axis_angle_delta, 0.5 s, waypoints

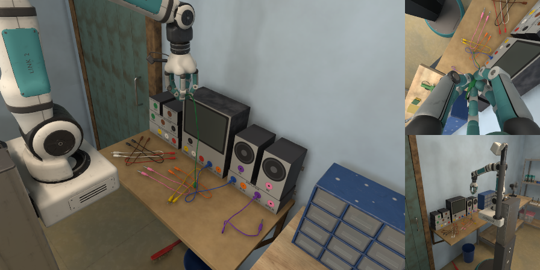R 463 -34 473, 7 0 -100, 95 -31 7, 9, tips 0 -11 146, 17 -6 144, 7 10 146, -6 13 146, -11 -6 146. Base. Camera -96 -623 853, 63 55 -55, 69 -72 7

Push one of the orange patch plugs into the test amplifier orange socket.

position: -1.0 -7.8 -12.8; rotation: 0.01 1.00 0.03 3.9; gripper: 1.3; thumb: 0.0 2.0 -1.3; index: -2.4 0.9 -1.6; middle: -1.7 -2.5 -2.2; ring: 1.5 -2.6 -2.1; little: 2.7 1.2 -2.1
base: 0.0 0.0 0.0
